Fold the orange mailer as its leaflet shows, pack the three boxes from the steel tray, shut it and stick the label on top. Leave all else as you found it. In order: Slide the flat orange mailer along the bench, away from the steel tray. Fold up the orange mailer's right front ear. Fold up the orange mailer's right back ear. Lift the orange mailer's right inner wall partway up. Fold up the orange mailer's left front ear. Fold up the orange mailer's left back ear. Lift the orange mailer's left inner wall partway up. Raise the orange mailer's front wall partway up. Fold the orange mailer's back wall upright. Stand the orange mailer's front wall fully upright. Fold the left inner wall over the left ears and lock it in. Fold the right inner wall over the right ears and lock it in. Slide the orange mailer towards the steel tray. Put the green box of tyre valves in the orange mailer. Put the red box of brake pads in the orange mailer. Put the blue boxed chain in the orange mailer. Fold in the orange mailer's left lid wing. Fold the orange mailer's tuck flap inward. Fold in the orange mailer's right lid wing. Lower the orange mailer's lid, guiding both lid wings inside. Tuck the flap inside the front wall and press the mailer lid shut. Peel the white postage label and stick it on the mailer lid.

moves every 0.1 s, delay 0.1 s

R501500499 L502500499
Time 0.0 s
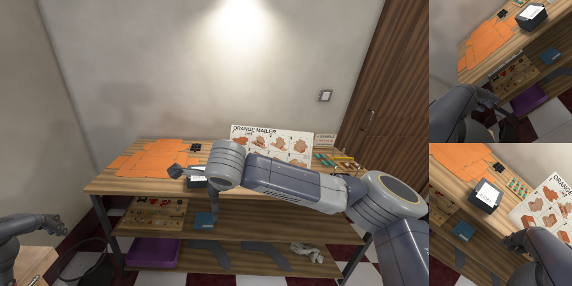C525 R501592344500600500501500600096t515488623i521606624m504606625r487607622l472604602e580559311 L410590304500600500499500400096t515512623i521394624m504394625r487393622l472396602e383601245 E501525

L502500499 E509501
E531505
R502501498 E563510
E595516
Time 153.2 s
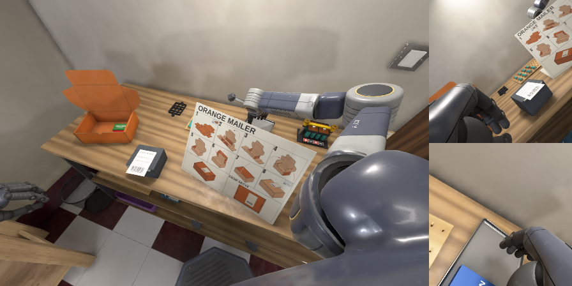C550 R545643399500600500550500586091t515494624i521600626m504599625r488600622l472598606e587561326 L377617294529587541450550429005t515463624i521443625m504443625r488442622l472441609e382582189 E474550

R499524496
R500522497
R502514501
R504505505e497500502
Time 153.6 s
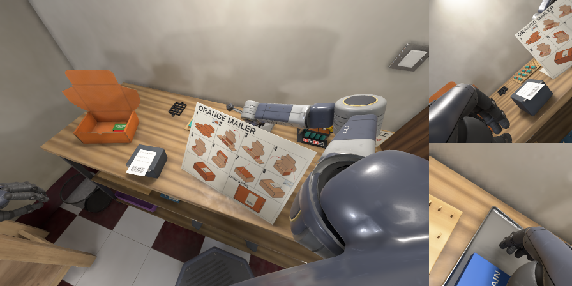C550 R544654397500600500551500586091t515494624i521600626m504599625r488600622l472598606e585568327 L377617294529587541450550429005t515463624i521443625m504443625r488442622l472441609e383582189 E474550

R505500507
R505499506
R503502503
R500505499
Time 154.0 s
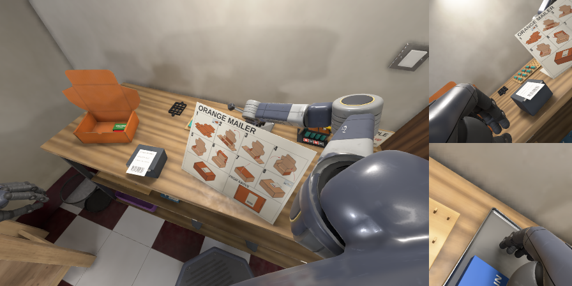C550 R546654400500600500551500586092t515492624i521600626m504599625r488600622l472598606e584568328 L377617294529587541450550429005t515463624i521443625m504443625r488442622l472441609e383582189 E474550

R500504498t500502500
R500502499
hold
Ri500496500m500496500r500497500l500496502
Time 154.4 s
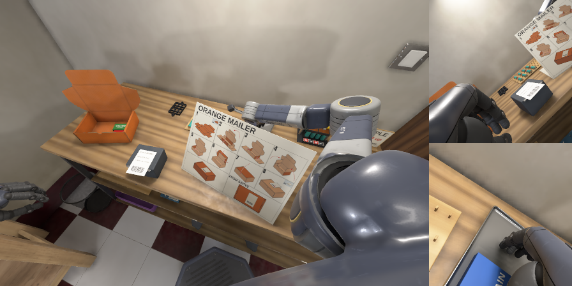C550 R546656400500600500551500586091t515494624i521600626m504599625r488600622l472598606e584570328 L377617294529587541450550429005t515463624i521443625m504443625r488442622l472441609e383582189 E474550

R501499499m500495500r500496500l500495502
Ri500496500m500495500r500496500
Ri500496500m500495500r500496500l500497501
Ri500496500m500495500r500496500l500493502
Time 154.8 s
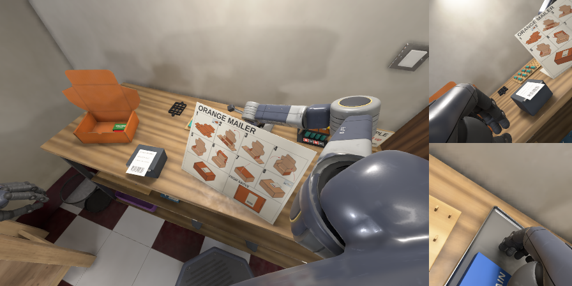C550 R546656400500600500551500586086t515494624i521595626m504595625r488597622l473593608e584570328 L377617294529587541450550429005t515463624i521443625m504443625r488442622l472441609e383582189 E474550

Ri500496500m500495500r500496500l500491502
Ri500496500m500495500r500496500l500492501
Ri500496500m500495500r500495500l500495500
Ri500496500m500495500r500495500l500496500
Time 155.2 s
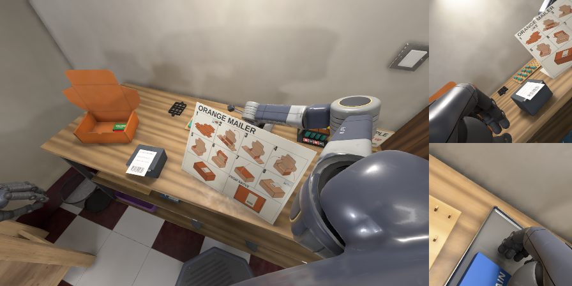C550 R546656400500600500551500586080t515494624i521590626m504588625r488592622l473584609e584570328 L377617294529587541450550429005t515463624i521443625m504443625r488442622l472441609e383582189 E474550

Ri500496500m500495500r500495500l500496500
Ri500496500m500495500r500495500l500496500
Ri500496500m500495500r500495500l500496500
Ri500496500m500495500r500495500l500496500
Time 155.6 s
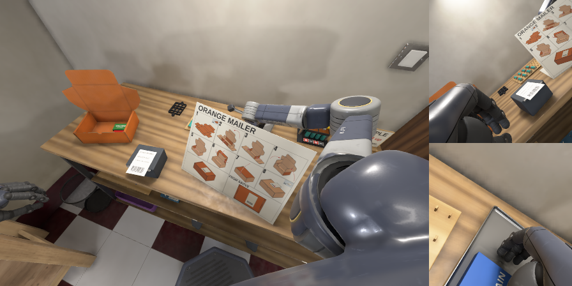C550 R546656400500600500551500586074t515494624i521585626m504582625r488585622l473579609e584570328 L377617294529587541450550429005t515463624i521443625m504443625r488442622l472441609e383582189 E474550

Ri500496500m500495500r500495500l500496500
Ri500495500m500495500r500495500l500496500
Ri500496500m500495500r500495500l500496500
Ri500495500m500495500r500495500l500495500
